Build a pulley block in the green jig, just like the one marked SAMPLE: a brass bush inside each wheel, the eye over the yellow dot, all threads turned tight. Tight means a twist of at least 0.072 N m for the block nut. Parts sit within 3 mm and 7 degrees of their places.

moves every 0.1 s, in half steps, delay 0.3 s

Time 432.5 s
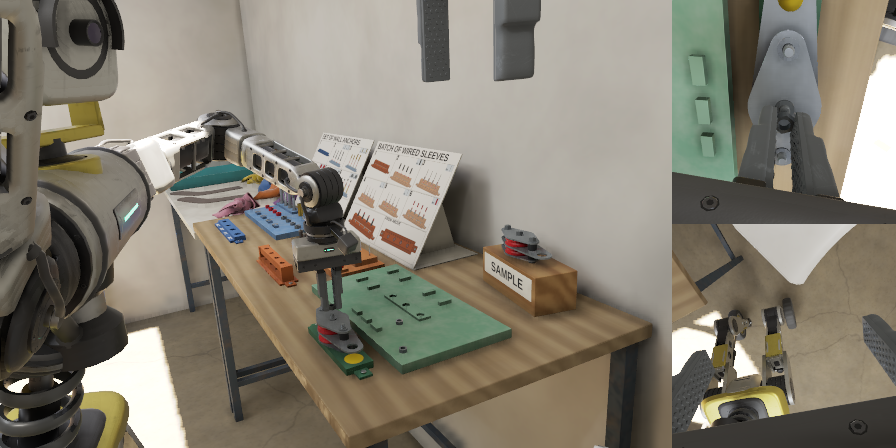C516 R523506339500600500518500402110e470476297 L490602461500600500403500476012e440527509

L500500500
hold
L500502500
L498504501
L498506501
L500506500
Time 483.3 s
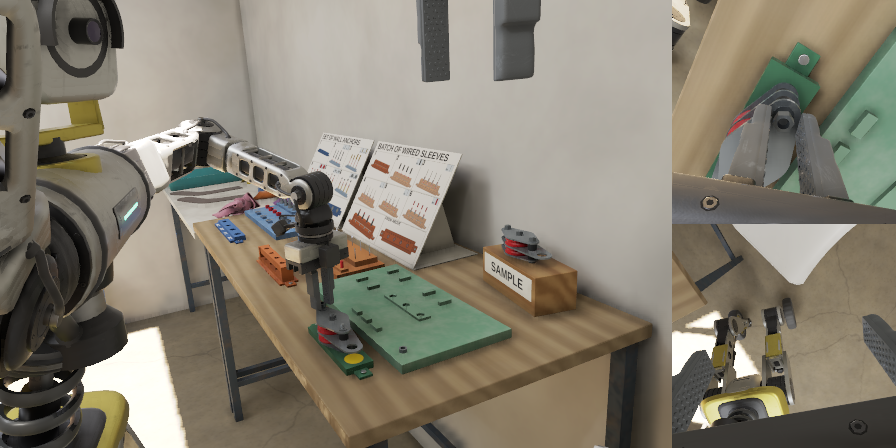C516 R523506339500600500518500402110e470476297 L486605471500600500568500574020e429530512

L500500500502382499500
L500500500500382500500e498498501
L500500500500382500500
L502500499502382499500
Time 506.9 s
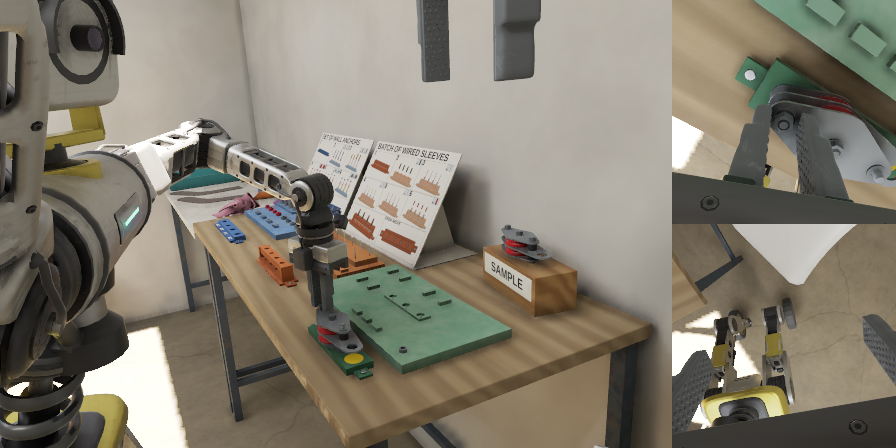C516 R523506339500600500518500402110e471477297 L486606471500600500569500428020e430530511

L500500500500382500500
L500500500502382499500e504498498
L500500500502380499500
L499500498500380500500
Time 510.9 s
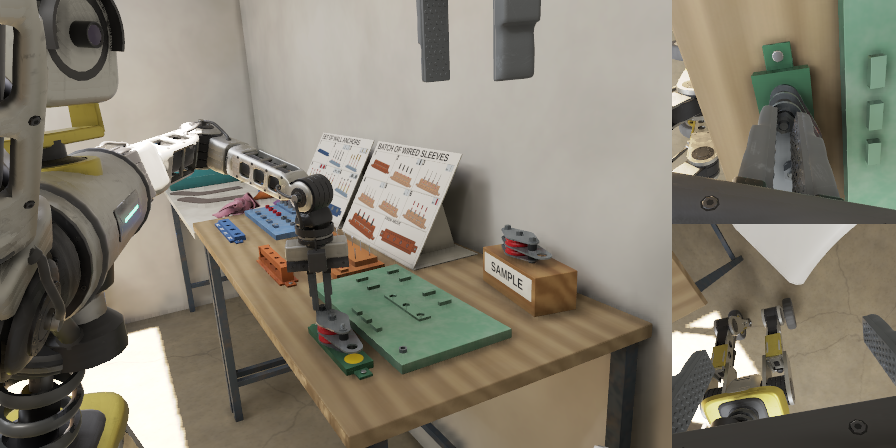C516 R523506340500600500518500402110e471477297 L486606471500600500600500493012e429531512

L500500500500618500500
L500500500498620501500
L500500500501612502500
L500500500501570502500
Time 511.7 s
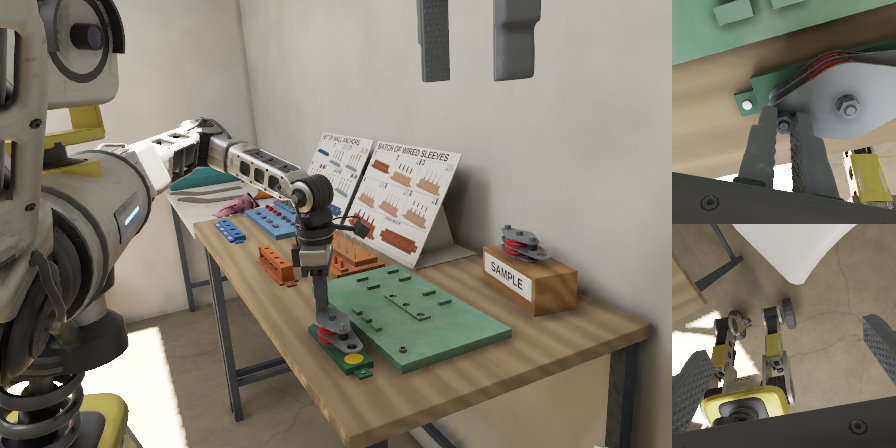C516 R523506339500600500518500402110e471477297 L486606471500600500489500401012e430530511

L500500500500562500500
L500500500500548500500
hold
L501500502500504500500
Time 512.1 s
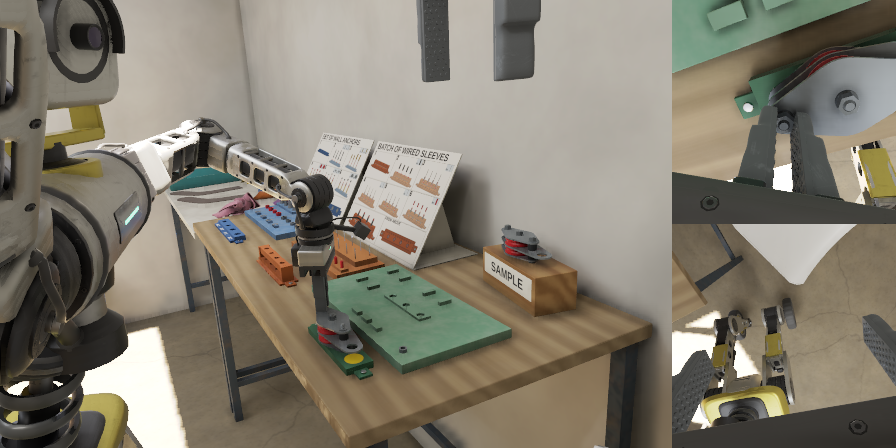C516 R523506339500600500518500402110e471477297 L486606471500600500478500402012e430530511

hold
hold
L500500500500500500510
L500500500500500500508
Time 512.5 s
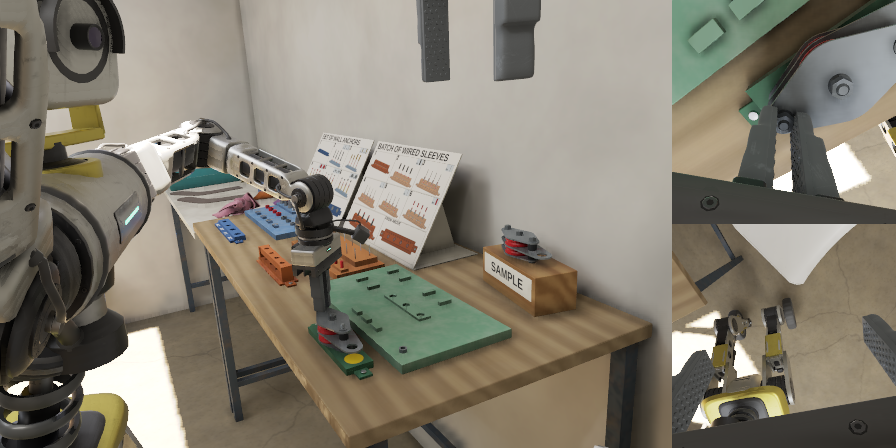C516 R523506339500600500518500402110e471477297 L486606471500600500458500409012e430530511

hold
hold
L500500500500494500500
L500500500502462499500
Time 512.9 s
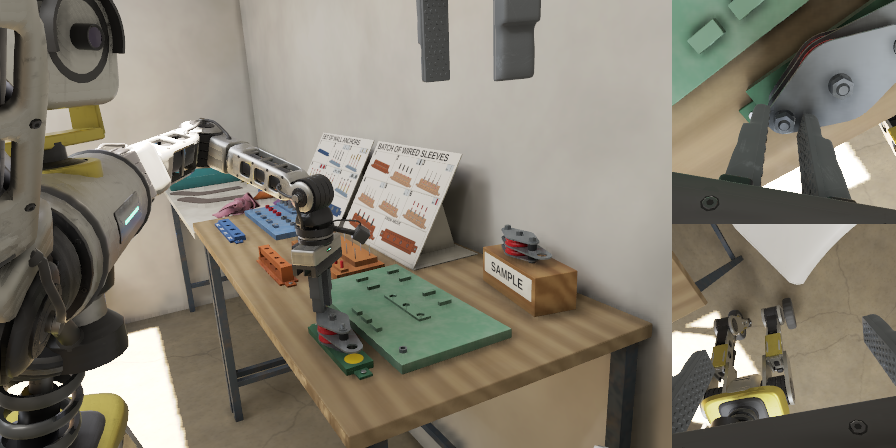C516 R523506340500600500518500402110e471477297 L486606471500600500458500409021e430530511

L498500501502426499500e498496501
L498498501500408500500
L500498500500406500500
L500500500500406500500
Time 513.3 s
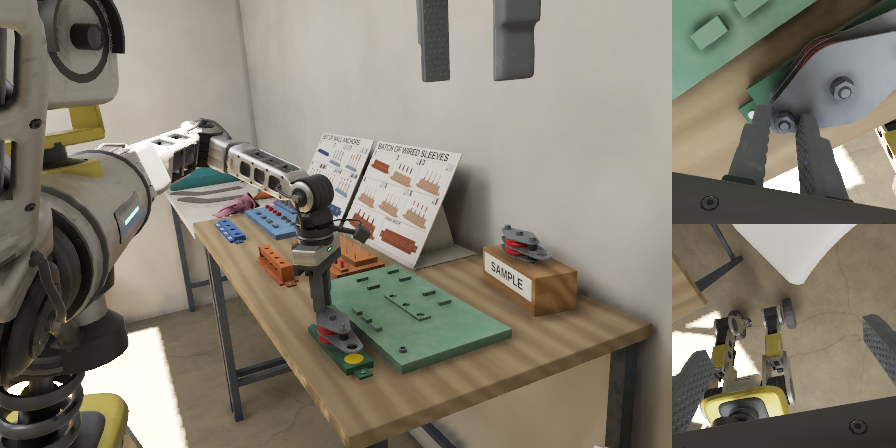C516 R523506340500600500518500402110e471477297 L486606471500600500469500405020e430530511

L500500500500412500480
L500500500500444500500
L500500500500478500500
hold
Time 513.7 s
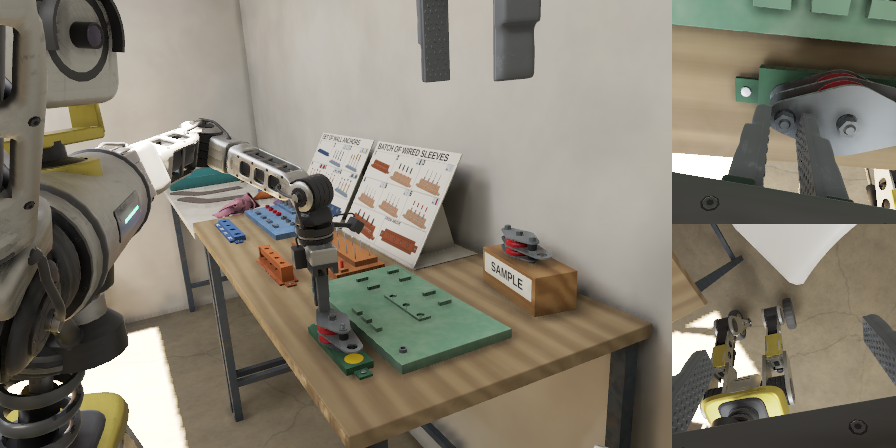C516 R523506339500600500518500402110e471477297 L486606471500600500527500404020e430530511

L500500500500506500500
L500500500500528500500e500490500
L500500500500552500500
L500500500500566500500
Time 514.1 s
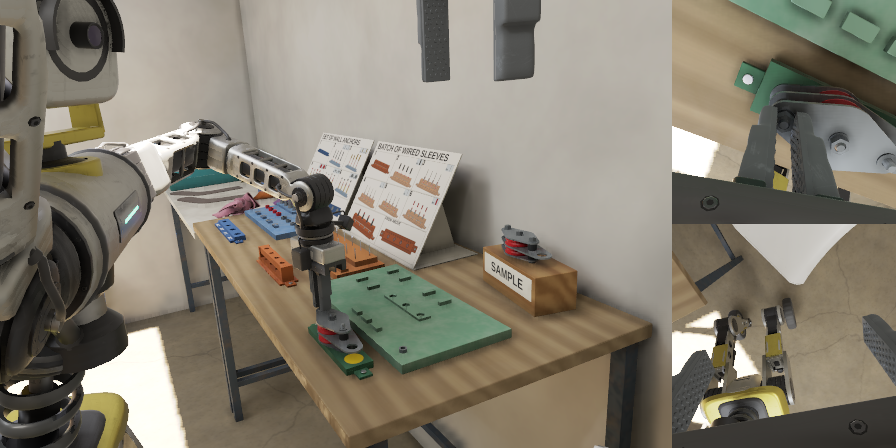C516 R523506339500600500518500402110e471477297 L486606471500600500558500419012e430531511

L500500500500564500500
L500500500500540500500
hold
L500500500500504500500
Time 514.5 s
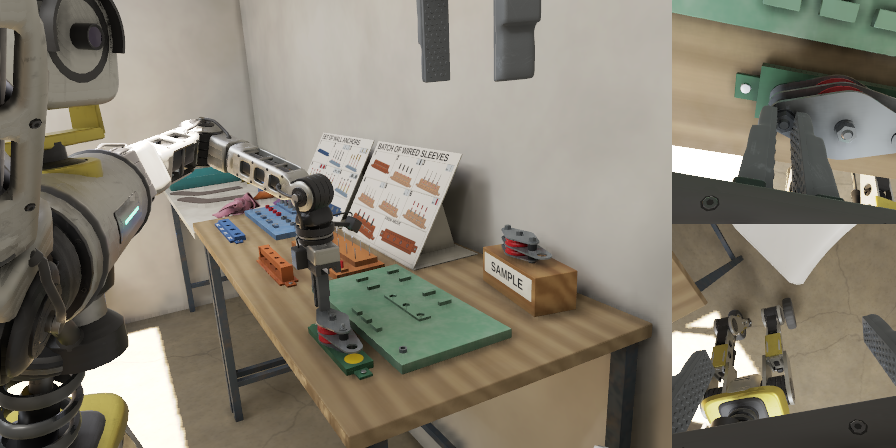C516 R523506339500600500518500402110e471477297 L486606471500600500530500405012e430530511

hold
hold
L500500500500502500510
hold
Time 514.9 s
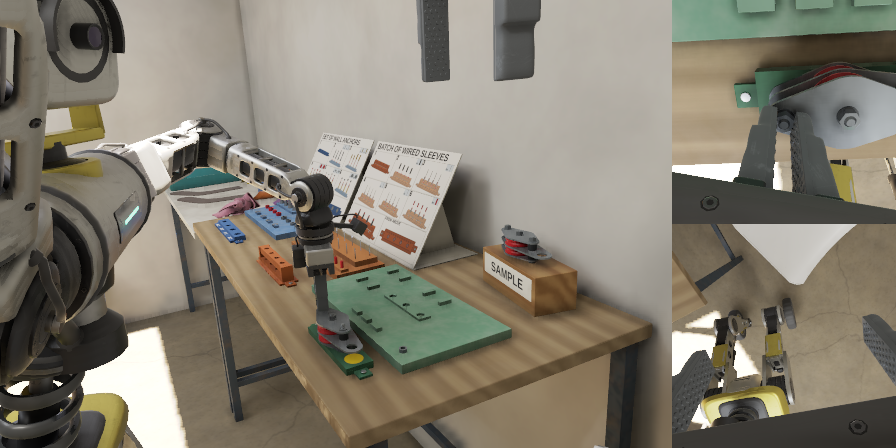C516 R523506340500600500518500402110e471477297 L486606471500600500513500401012e430530511

L500500500500500500500
hold
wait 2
L502490499500488500500
L506480495500470500500
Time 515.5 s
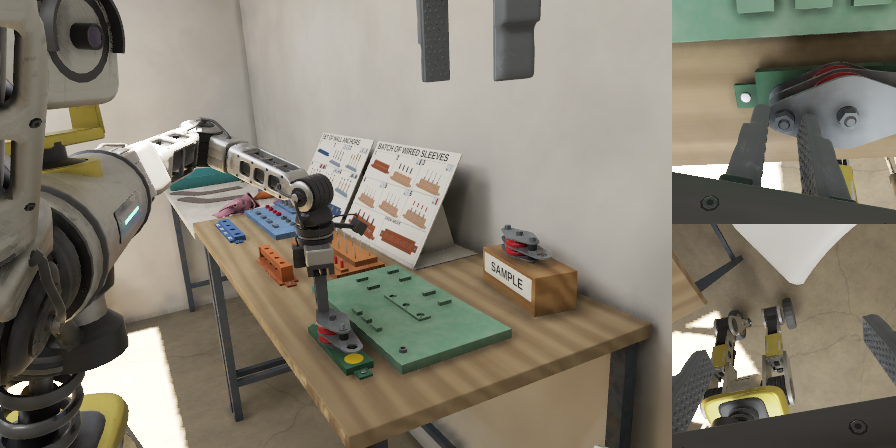C516 R523506340500600500518500402110e471477297 L486606471500600500513500401022e430530511

L524478480500436500500
L543484465502408499503e560478486
L557494456500394500500e576478478
L563498451499388498500e581484471
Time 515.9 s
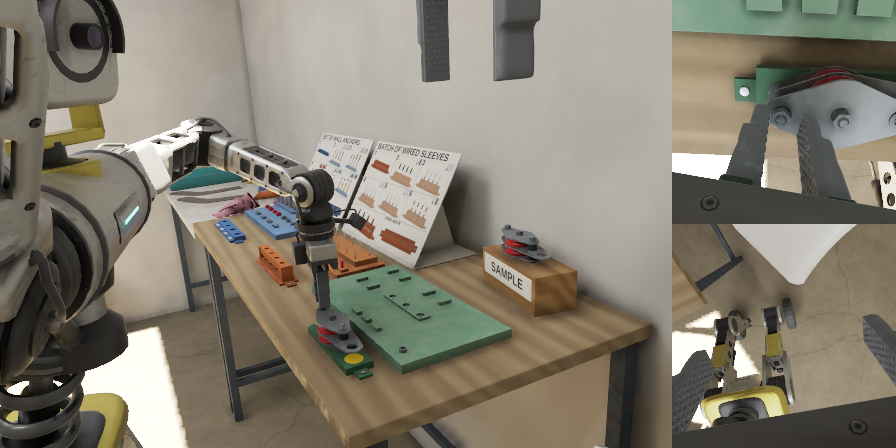C516 R523506340500600500518500402110e471477297 L486604471500600500523500403022e430529511

L564504448499388498500e582492467
L565508446501388497500e583494460
L566510448502388499500e580496454
L564512448500388500500
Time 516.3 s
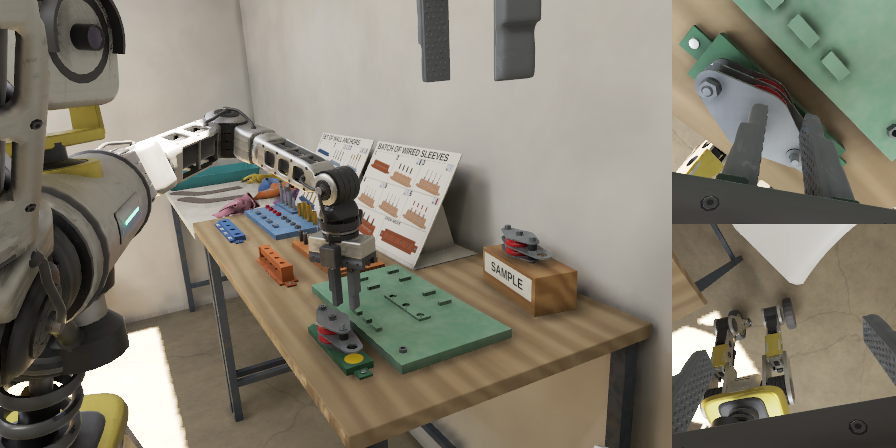C516 R523506340500600500518500402110e471477297 L499602460500600500588500452025e445526507

L561516450499390498500
L554520455499394498500
L539518469501412497500
L522516481501436497500
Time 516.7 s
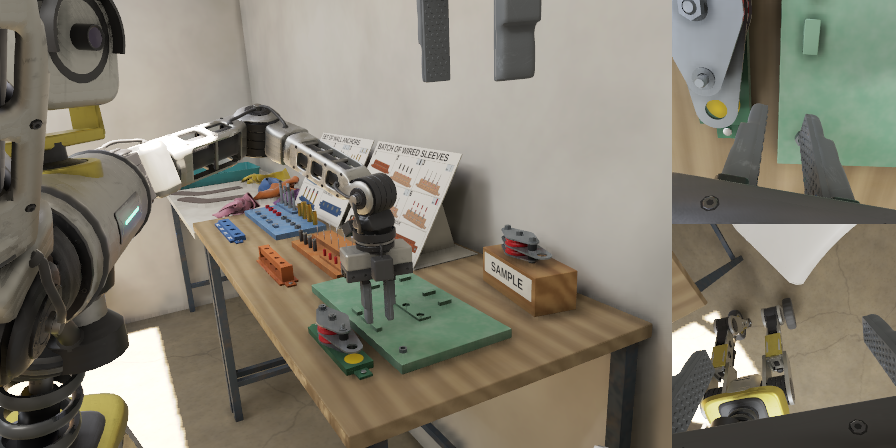C516 R523506339500600500518500402110e471477297 L511604450499600501598501522025e462525497

L509514491499466498500
L504514498
Le503496497
hold
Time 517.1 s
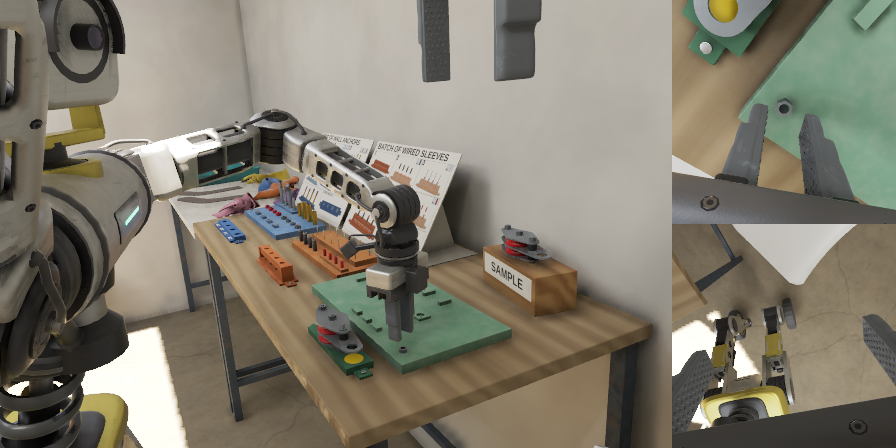C516 R523506339500600500518500402110e471477297 L519608443500600500565500576025e470527489

hold
hold
L498510501
L498518501500498500500
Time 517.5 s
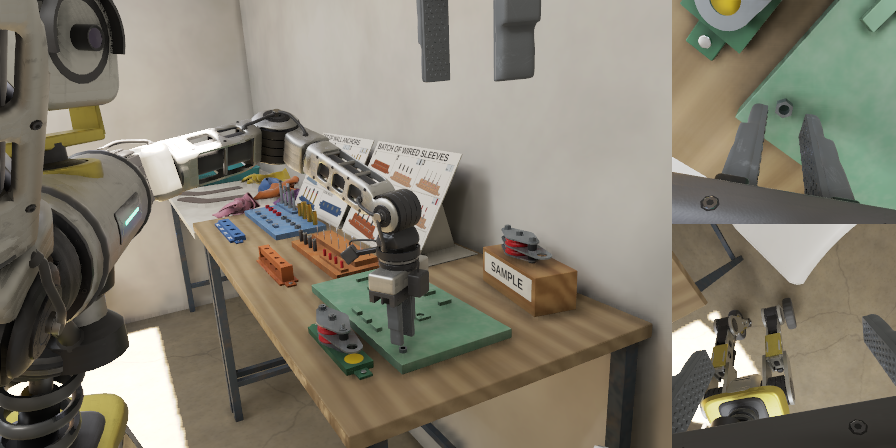C516 R523506339500600500518500402110e471477297 L519610442500600500561500579025e471527488

L499524503
L501522502
L500516500
L500508500
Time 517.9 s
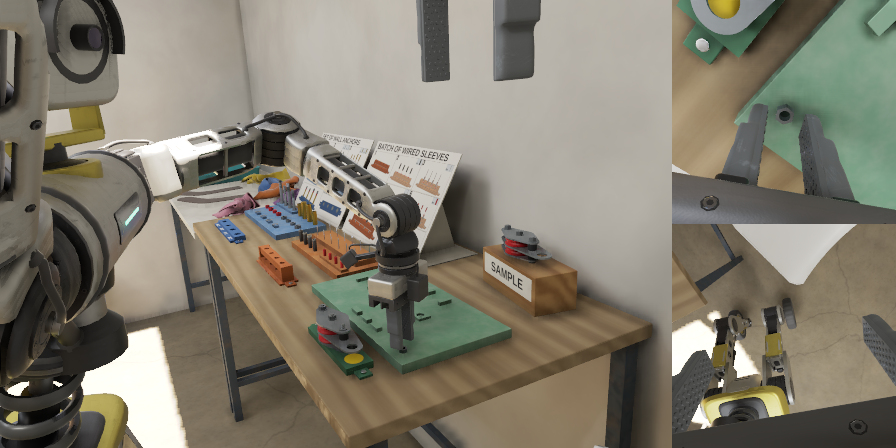C516 R523506339500600500518500402110e471477297 L519612443500600500561500579025e471528488

L500504500
hold
hold
L500500500500500500475
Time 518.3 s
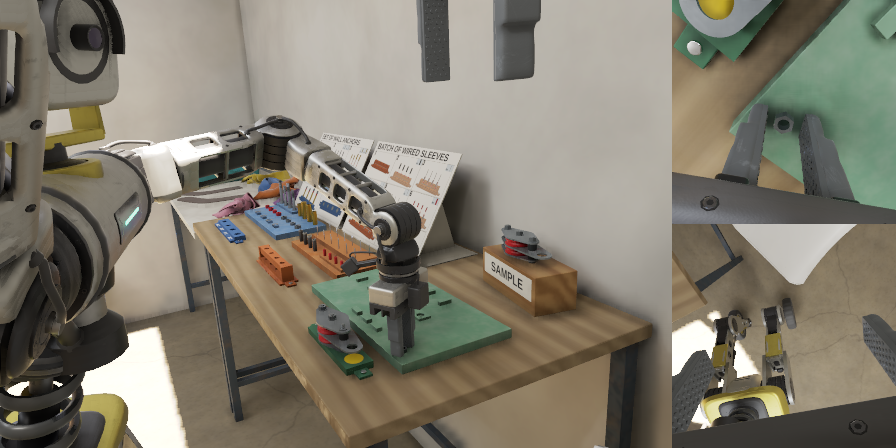C516 R523506340500600500518500402110e471477297 L519615443500600500561500580025e472530488

hold
hold
hold
hold
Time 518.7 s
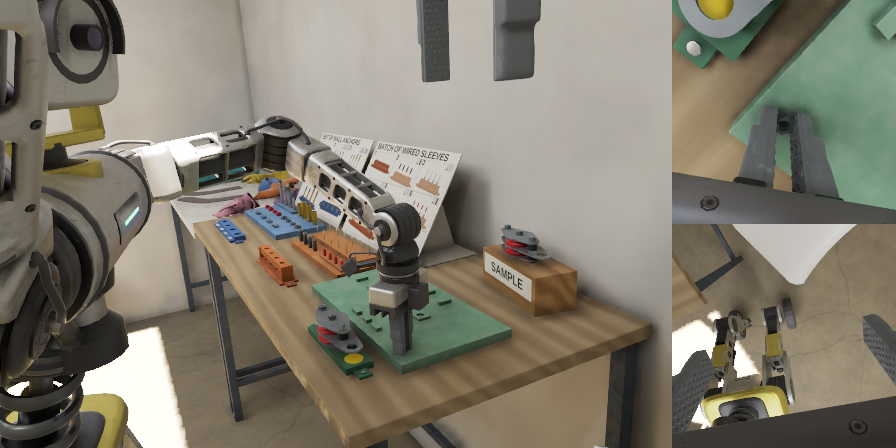C516 R523506340500600500518500402110e471477297 L519615443500600500560500580012e472530488

hold
L498492501500480500500
L492482502500456500500
L480472505502428499500
L468468508502408499500
L459468512500396500500e468474526
L456468514500392500500e467472524
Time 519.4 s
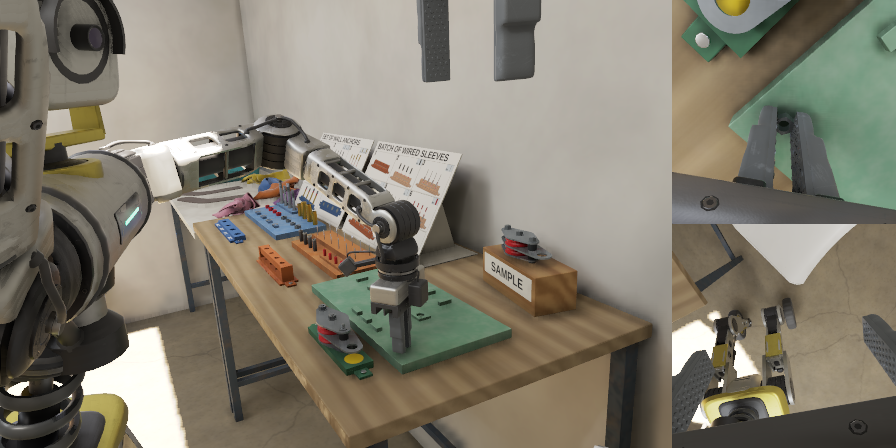C516 R523506339500600500518500402110e471477297 L519614443500600500552500585012e471529489

L455470512500392500500
L455474512500392500500
L456478514500392500500
L456482514500392500500e464488521
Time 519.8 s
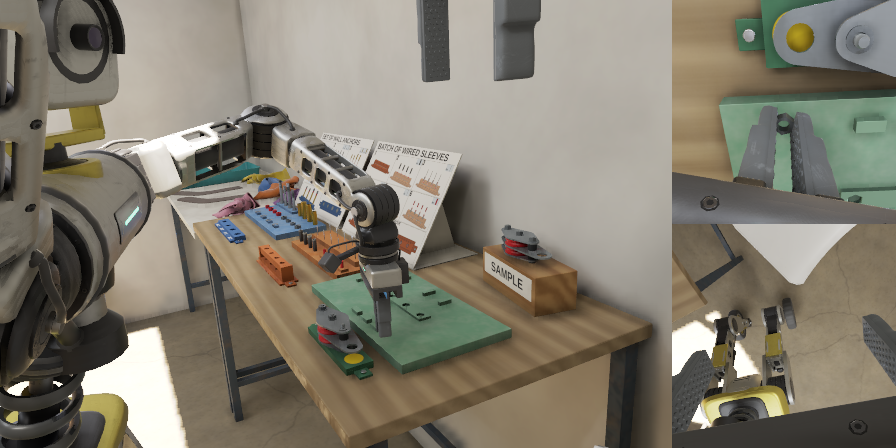C516 R523506340500600500518500402110e471477297 L512608445501600500487500599012e465524494

L458486513500392500500e466488518
L463492510500396500500e470494516
L474502505499416503500e483502510
L484510503499440503500e492504506
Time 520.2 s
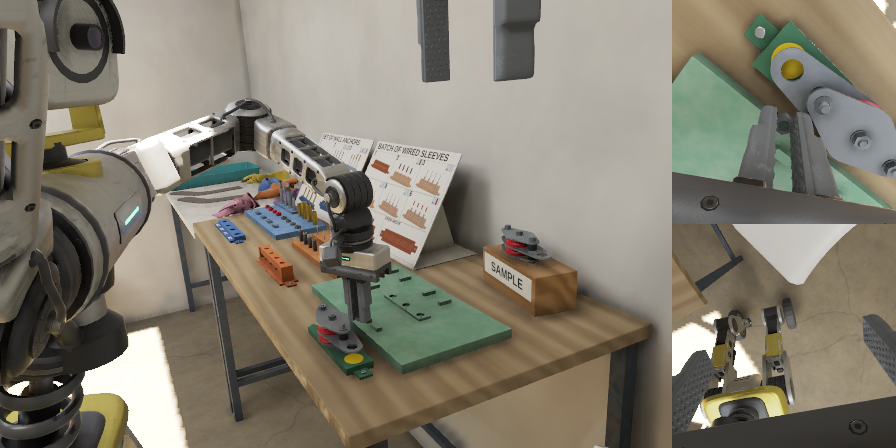C516 R523506340500600500518500402110e471477297 L501602448501600500414501552012e457521500

L492512502500468500500
L498512501
hold
hold
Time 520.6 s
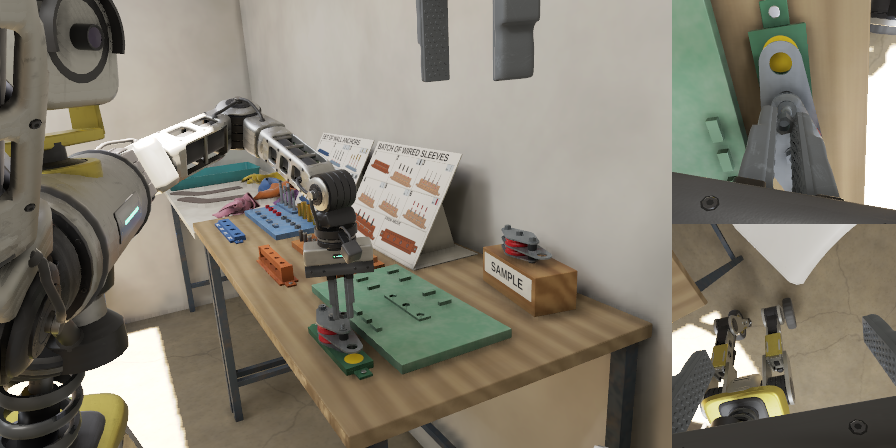C516 R523506340500600500518500402110e471477297 L495601450500600500400500496012e452521502

hold
L500502500
L499506498
L499506498
L500506500
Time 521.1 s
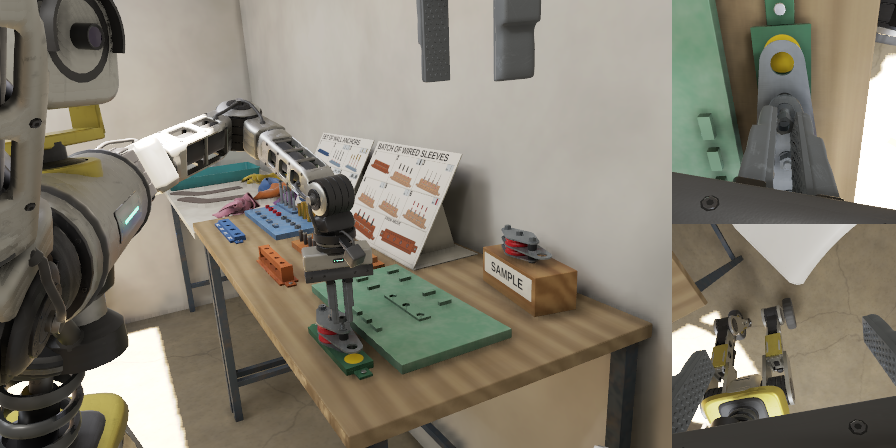C516 R523506340500600500518500402110e471477297 L495603450500600500401500487012e452522502

L500506500
L500506500500508500500
L500504500500548500500
L498502501500592500500
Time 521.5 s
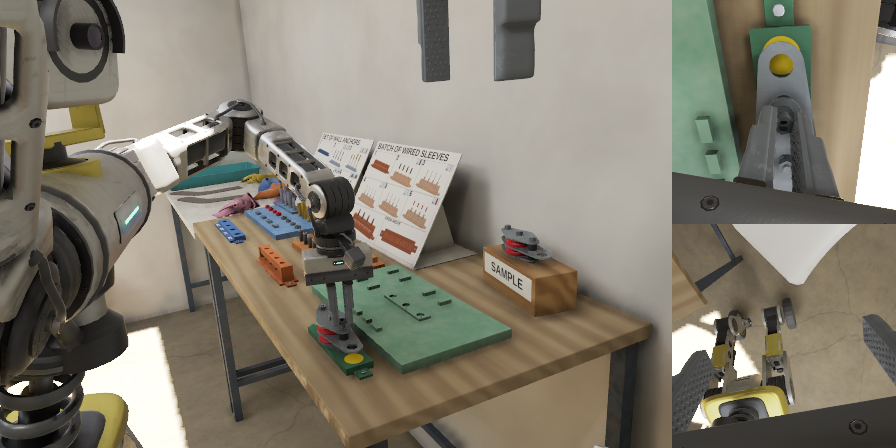C516 R523506339500600500518500402110e471477297 L495604450500600500401500488012e453522502

L500502500500614500500e500498500
L500502500501618502500
L500502500501618502500
L500502500498618501500e498500501
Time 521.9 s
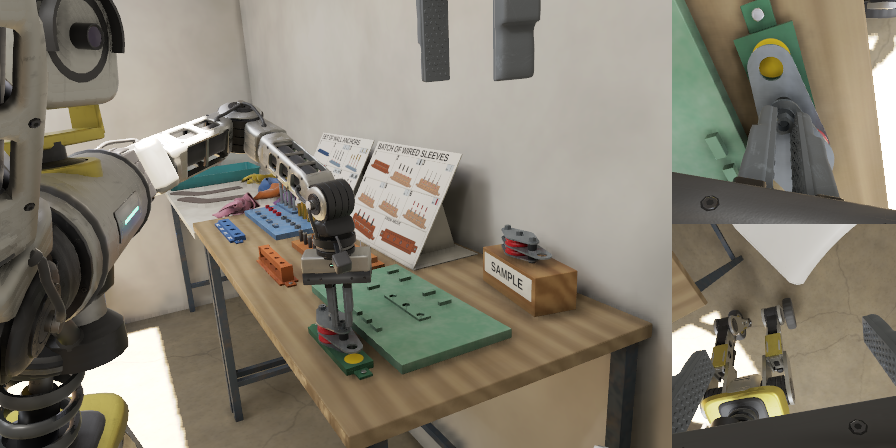C516 R523506339500600500518500402110e471477297 L495605450500600500401500511012e453523502

L500502500498618501500
L500502500500618500500
L500502500500620500500e500498500
L500502500500620500500
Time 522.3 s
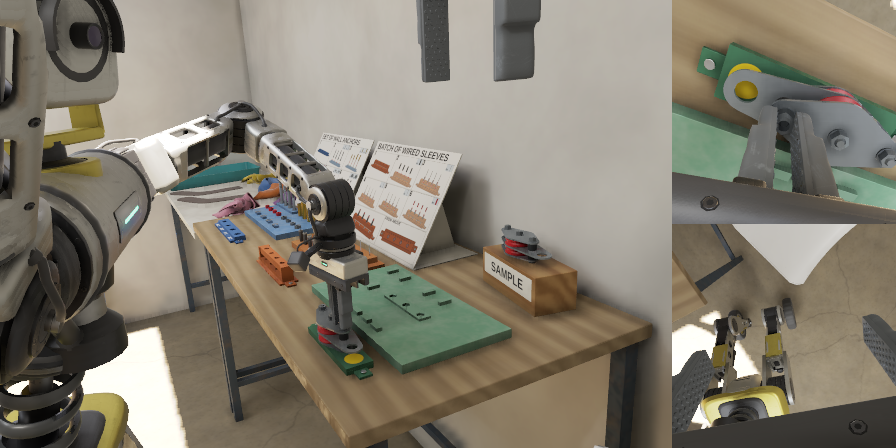C516 R523506339500600500518500402110e471477297 L495605450500600500453500588012e453523502

L500502500498618501500
L500502500498618501500e498498501
L500502500500618500500
L500502500500618500500
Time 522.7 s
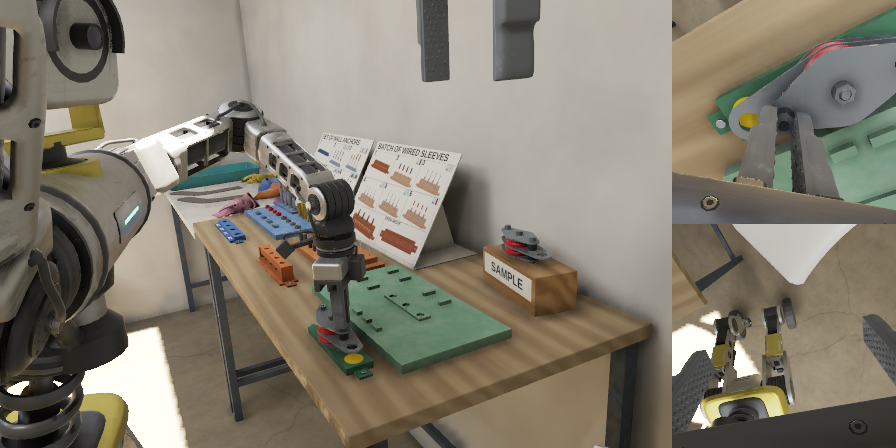C516 R523506339500600500518500402110e471477297 L495605450500600500538499592012e453522502

L500502500501618502500
L500502500499618503500e502498499
L500502500499620503500
L500502500500620500500
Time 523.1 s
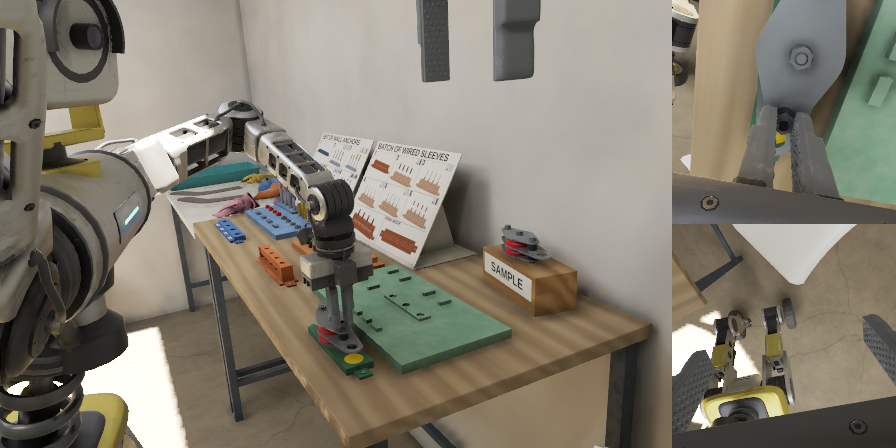C516 R523506339500600500518500402110e471477297 L495605450501600500591499541012e453522502

L500502500500618500500e500498500
L500502500501618502500
L500502500501618502500
L500502500499618503500e502498499
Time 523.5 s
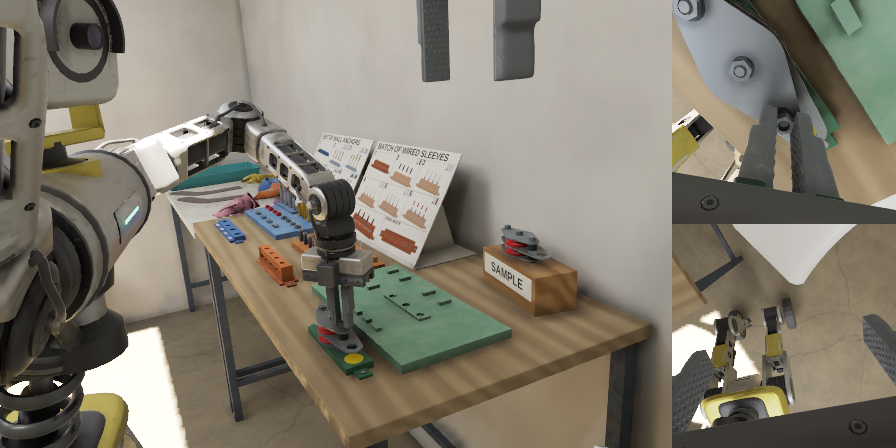C516 R523506339500600500518500402110e471477297 L495605450500600500584500446012e453523502

L500502500498618501500
L500502500500610500500
L498502501500570500500
L500502500500528500500
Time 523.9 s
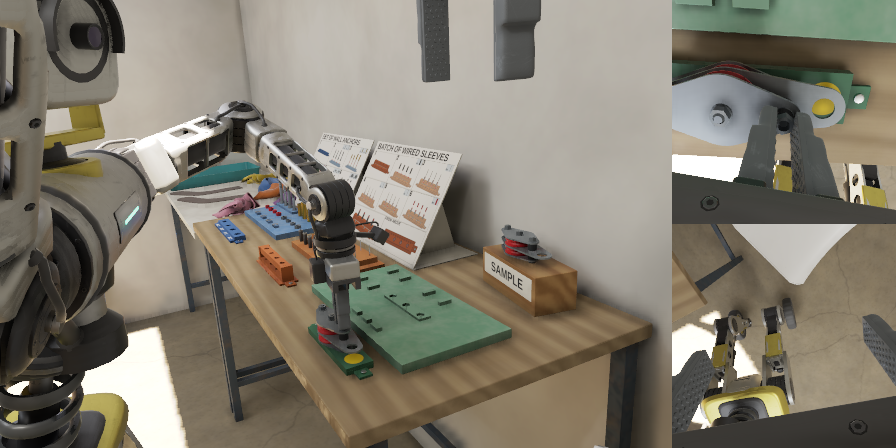C516 R523506339500600500518500402110e471477297 L495605450500600500513500401012e453522502

hold
hold
L500502500501498502510
L500502500501498502508
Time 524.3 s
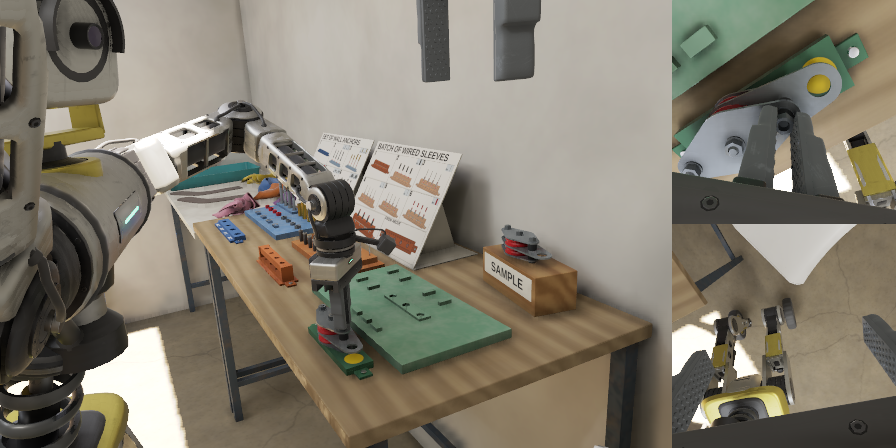C516 R523506339500600500518500402110e471477297 L495605450501600500461500408012e453523502

hold
hold
L500500500499492498500
L500500500499452498500e499492498
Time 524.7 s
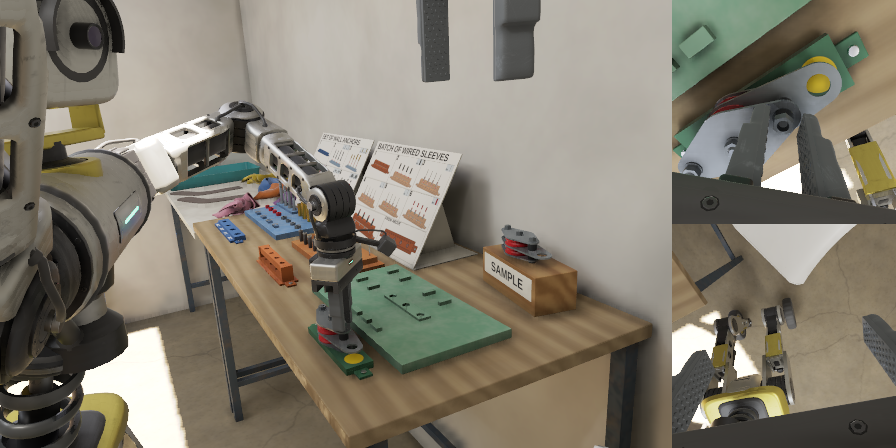C516 R523506339500600500518500402110e471477297 L495605450500600500461500408022e453523502

L500498500500408500500
L500498500500386500500
L498500501500382500500
L498500501502382499500e500500500
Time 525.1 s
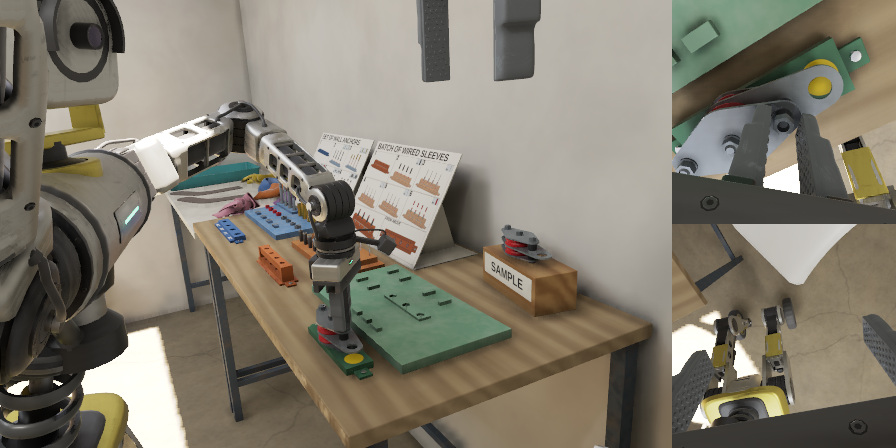C516 R523506339500600500518500402110e471477297 L495606450500600500467500406020e453522502

L500500500502382499500
L502500499499380498500e498496501
L500500500499380498500
L500498500500382500500
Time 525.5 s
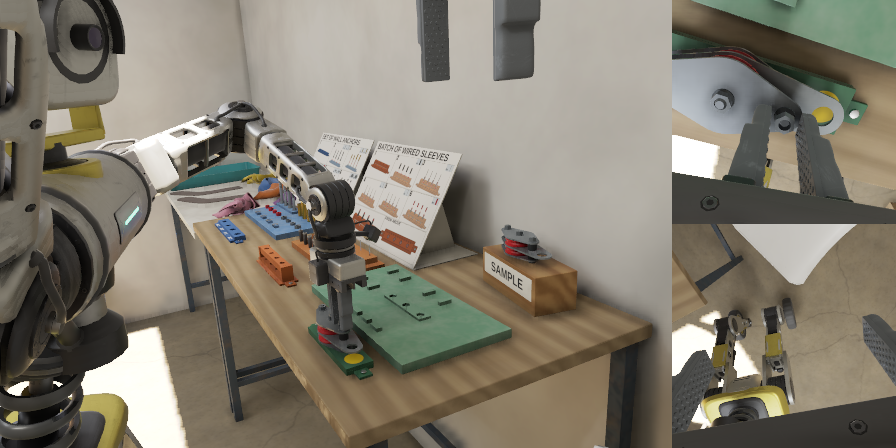C516 R523506340500600500518500402110e471477297 L495605450500600500556500417020e453522502

L500500500500382500500
L500500500500382500500e500498500
L500500500500382500500
L502498499502382499500
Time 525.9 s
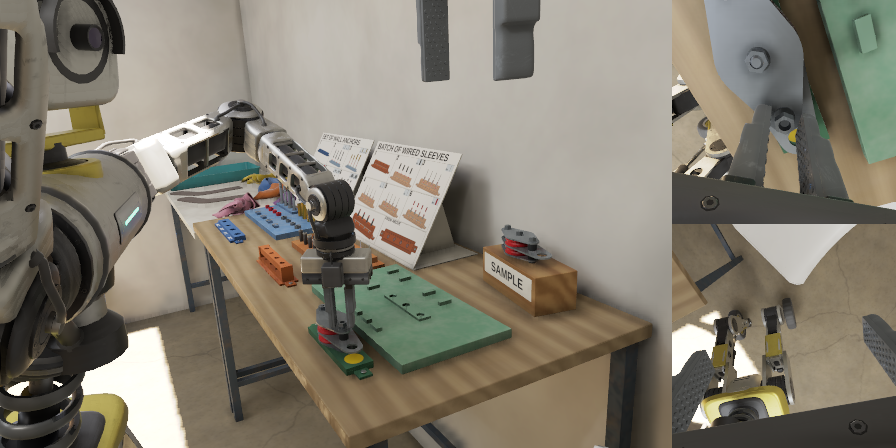C516 R523506340500600500518500402110e471477297 L495605450500600500599500490020e453522502

L500500500502382499500e500498500
L500500500501382497500
L500500500499380498500
L500500500500380500500e502498499
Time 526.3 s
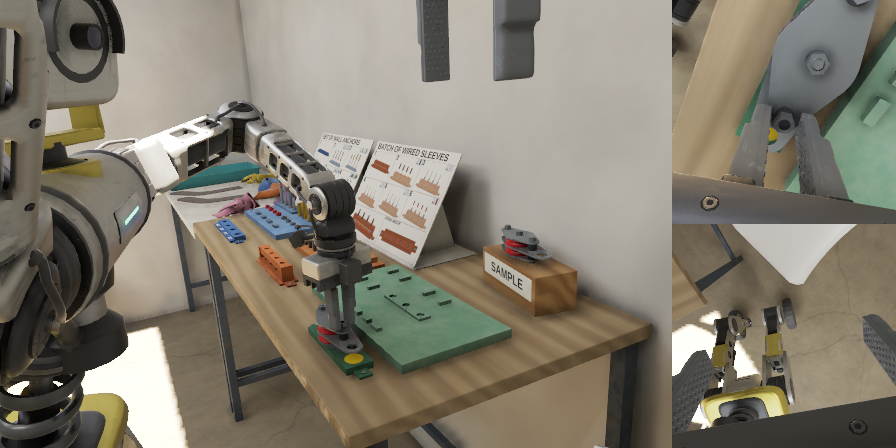C516 R523506339500600500518500402110e471477297 L495605450500600500579500561020e453523502

L500500500500382500500
L502498499502382499500
L500500500500382500500e500500500
L500500500500382500500
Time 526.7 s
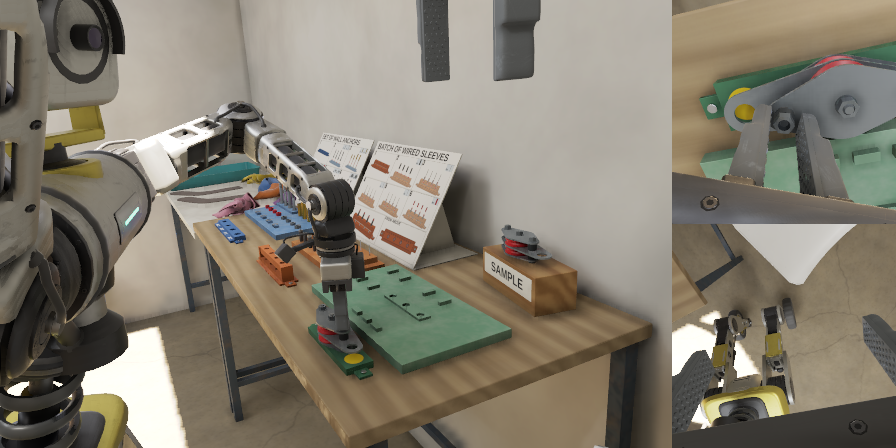C516 R523506340500600500518500402110e471477297 L495605450500600500492500600020e453523502

L500500500500382500500
L500500500502382499500e500498500
L500498500502390499480
L500498500500430500500
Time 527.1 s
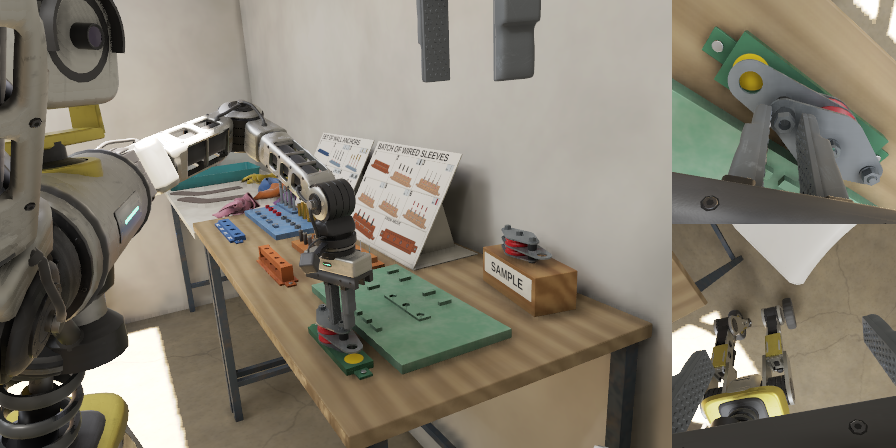C516 R523506340500600500518500402110e471477297 L495605450500600500419500558020e453522502

L500500500500474500500
L500500500500496500500
L500500500500508500500
L500500500500548500500
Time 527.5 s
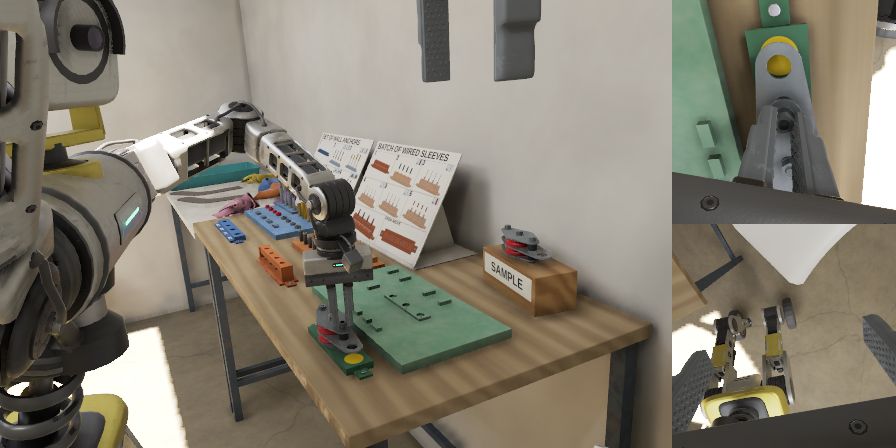C516 R523506339500600500518500402110e471477297 L495605450500600500401500490012e453523502

L500500500500592500500e500496500
L500500500500614500500
L500500500500618500500
L500500500500618500500e498496501
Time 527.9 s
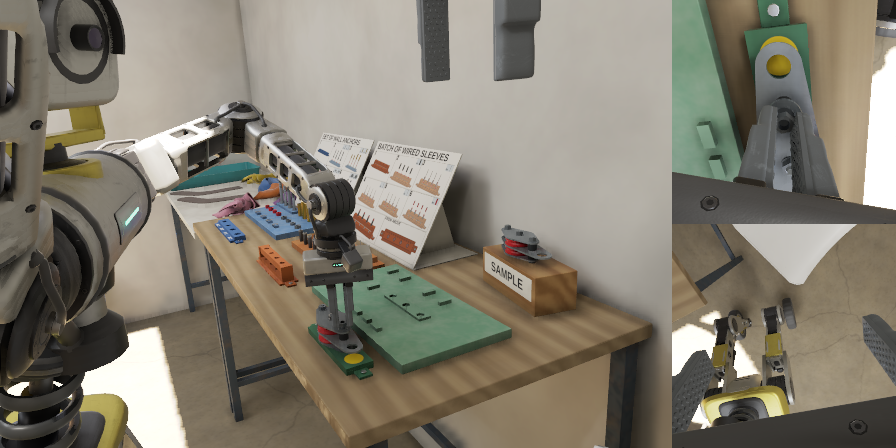C516 R523506340500600500518500402110e471477297 L495605450500600500400500502012e453523502

L500500500500618500500
L500500500501618502500
L500500500501620502500e502498499
L500500500498620501500
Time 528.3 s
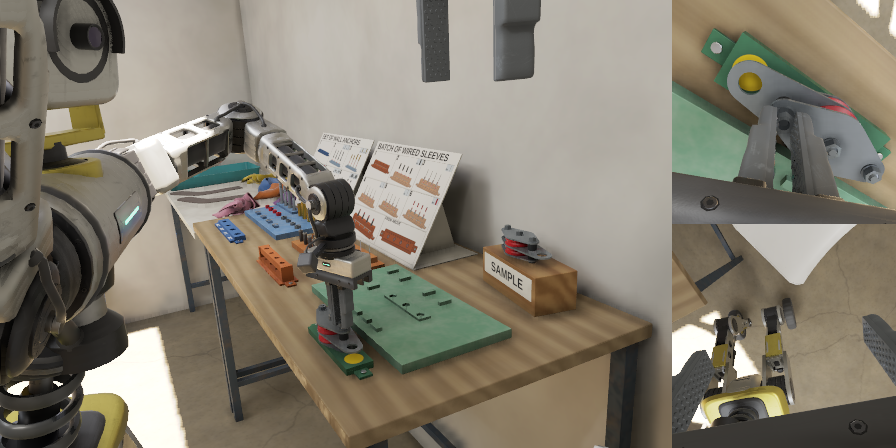C516 R523506340500600500518500402110e471477297 L495605450500600500435500576012e453523502

L500500500498618501500
L500500500500618500500e503498497
L500500500500618500500
L500500500501618502500
